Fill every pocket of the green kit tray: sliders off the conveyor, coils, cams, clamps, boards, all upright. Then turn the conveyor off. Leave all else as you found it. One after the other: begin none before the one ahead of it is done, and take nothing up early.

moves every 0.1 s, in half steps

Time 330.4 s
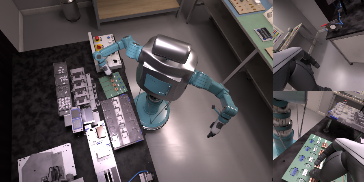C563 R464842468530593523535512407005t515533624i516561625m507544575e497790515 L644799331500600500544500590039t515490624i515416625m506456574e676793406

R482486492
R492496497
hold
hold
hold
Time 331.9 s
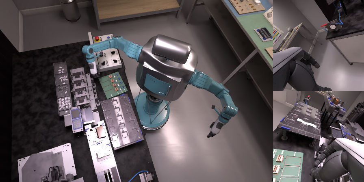C563 R439812444524597507493509401003t515534625i516559625m507544574e478787510 L644799331500600500544500590039t515490624i515416625m506456574e676793406

R411474438497530511500
R406478443498532510500
R401484450500532511500
R398488456498532513500
R394492466498530513500
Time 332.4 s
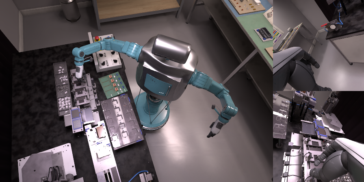C563 R416807431517598500467506406003t515534625i516559625m507544574e461782501 L644799331500600500544500590039t515490624i515416625m506456574e676793406

R390494474501530513500
R390498482502532511500
R389500489502532511500
R388504495502532511500e458454470
R388508501504532513500e458446470
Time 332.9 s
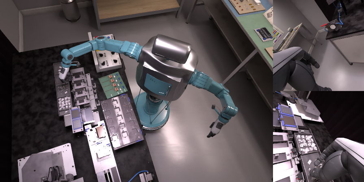C563 R383806425508600498439503421003t515534625i516559625m507544574e449772492 L644799331500600500544500590039t515490624i515416625m506456574e676793406

R395512505505530511500e463450466
R405516507504526510500e464450462
R426518509503520509500e476462468
R447518511503516509500
R473514506
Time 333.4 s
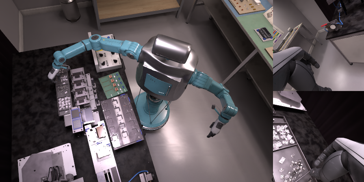C563 R364810427501600500425500434003t515534625i516559625m507544574e441760483 L644799331500600500544500590039t515490624i515416625m506456574e676793406

hold
hold
hold
R506504497500496500500t500501500
R513510491499490501500
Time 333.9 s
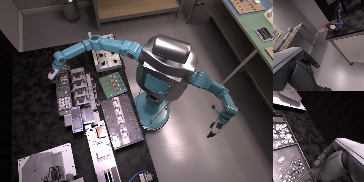C563 R364811427500600500426500433003t515534625i516559625m507544574e441761483 L644799331500600500544500590039t515490624i515416625m506456574e676793406

R523514487498482504500
R529518484497478506500
R530520483496478504500
R529520484494478503500
R523514487494480503500
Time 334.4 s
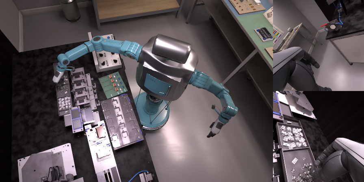C563 R371816422496600496441494420002t515535625i516559625m507544574e444767486 L644799331500600500544500590039t515490624i515416625m506456574e676793406

R519510491497486503500
R511506495
R503502497500498500500
hold
hold
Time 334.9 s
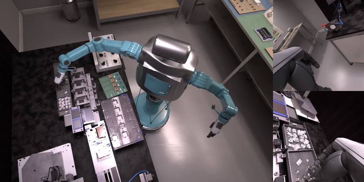C563 R373817421496600495444493417002t515535625i516559625m507544574e445769487 L644799331500600500544500590039t515490624i515416625m506456574e676793406

R510516493
R520534484
R520542484499500499500
R513538491
R507530496e501508499
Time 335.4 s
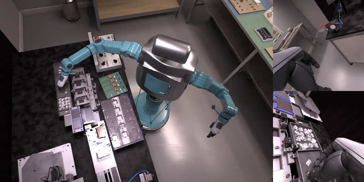C563 R377824419496600494444493417002t515535625i516559625m507544574e446772486 L644799331500600500544500590039t515490624i515416625m506456574e676793406

R501520499
R500510500
R500508500
hold
hold
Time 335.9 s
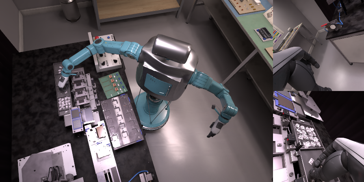C563 R377827418496600494444493417002t515535625i516559625m507544574e446773486 L644799331500600500544500590039t515490624i515416625m506456574e676793406

R497502497
R495502494
R493502490
R492502488
R492502488
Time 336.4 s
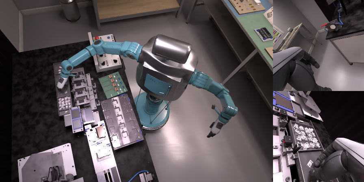C563 R375827416496600494444493417002t515535625i516559625m507544574e445773484 L644799331500600500544500590039t515490624i515416625m506456574e676793406

R495502491
hold
R500500500t500499499
R500496503
R500490503
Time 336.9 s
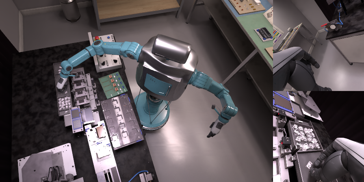C563 R375827416496600494444493417002t515535624i516559625m507544574e445773483 L644799331500600500544500590039t515490624i515416625m506456574e676793406

R500480500
R500474500t500500501
R499474501501504499500
R496476504501510499500
R490482507503518497500
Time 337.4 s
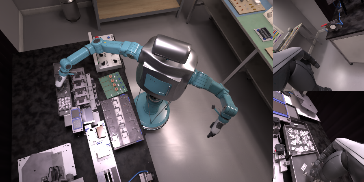C563 R374821416497600495440494420003t515534625i516559625m507544574e444770484 L644799331500600500544500590039t515490624i515416625m506456574e676793406

R487488509504526496500
R484490509506530495500
R484490512507532493500
R484488512507532493500
R484490512506530495500
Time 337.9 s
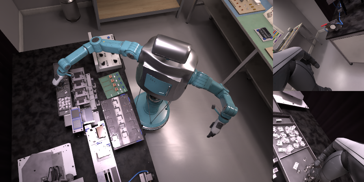C563 R370818420502600501420502440002t515534625i516559625m507544574e442765483 L644799331500600500544500590039t515490624i515416625m506456574e676793406

R486492511504528496500
R487492509504526496500
R490494507503520494500
R493496504502512496500
R497498503501506499500
